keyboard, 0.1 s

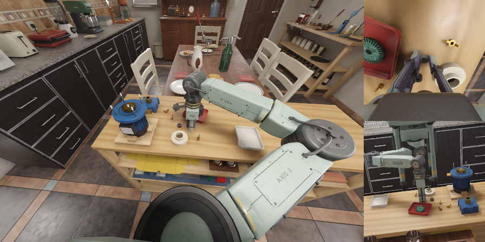R 46 469 398, 0 100 0, -10 0 -100, 21. Base. Head 5 47. Camera 489, 0 73 68, 100 0 0

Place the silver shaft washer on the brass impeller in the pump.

> a2 r15 x21
